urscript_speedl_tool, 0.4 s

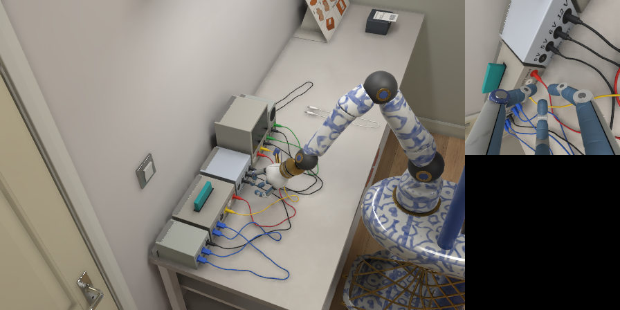R -15 1355 1175, -65 73 21, 66 68 -30, 21, tips 0 -19 147, 16 9 146, -16 9 146. Base. Camera 2287, -6 71 70, 100 8 0

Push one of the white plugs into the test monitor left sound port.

speedl(in_tool([0.241, 0.018, -0.036, -0.19, -0.15, 0.02]), a=5)
rq_move(217)
set_thumb([0.000, 0.000, 0.000])
set_index([0.000, 0.000, 0.000])
set_middle([0.000, 0.000, 0.000])
set_base([0.000, 0.000, 0.000])
